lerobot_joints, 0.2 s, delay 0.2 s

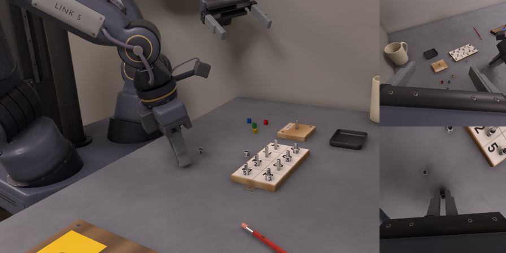R joints -8 23 19 114 -25 43 160, 402 -50 16, 12 23 -97, 88 -47 0, 9. L joints 12 -35 -2 131 34 36 107, 357 239 216, 81 -34 -47, -43 -90 -10, 110. Torso joints 410. Camera 858 -542 318, -62 71 -34, 76 64 -6
{"right_j1.pos": -8.1, "right_j2.pos": 23.2, "right_j3.pos": 19.2, "right_j4.pos": 113.8, "right_j5.pos": -24.5, "right_j6.pos": 43.3, "right_j7.pos": 160.5, "right_grip.pos": 8, "left_j1.pos": 11.7, "left_j2.pos": -34.5, "left_j3.pos": -1.5, "left_j4.pos": 130.5, "left_j5.pos": 34.0, "left_j6.pos": 35.6, "left_j7.pos": 107.4, "left_grip.pos": 100, "t1.pos": 410.0}

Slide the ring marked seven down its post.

{"right_j1.pos": -7.8, "right_j2.pos": 23.1, "right_j3.pos": 19.4, "right_j4.pos": 113.6, "right_j5.pos": -24.0, "right_j6.pos": 43.6, "right_j7.pos": 160.0, "right_grip.pos": 6, "left_j1.pos": 11.7, "left_j2.pos": -34.5, "left_j3.pos": -1.5, "left_j4.pos": 130.5, "left_j5.pos": 34.0, "left_j6.pos": 35.6, "left_j7.pos": 107.4, "left_grip.pos": 100, "t1.pos": 410.1}
